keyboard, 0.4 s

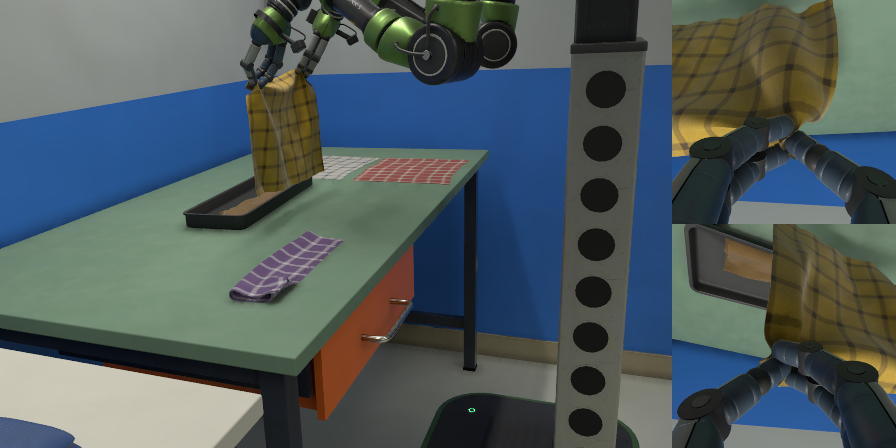R -81 83 1597, -50 86 -2, 10 4 -99, 0, tips 0 -4 144, 12 0 146, -12 6 147. L -167 85 1384, -36 86 36, -65 5 -76, 0, tips 0 10 145, 12 -2 147, -12 -2 146. Base. Camera 1204, -1 28 96, 100 5 0

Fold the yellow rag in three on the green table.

R> f23 w4 L> d1 f22 w3
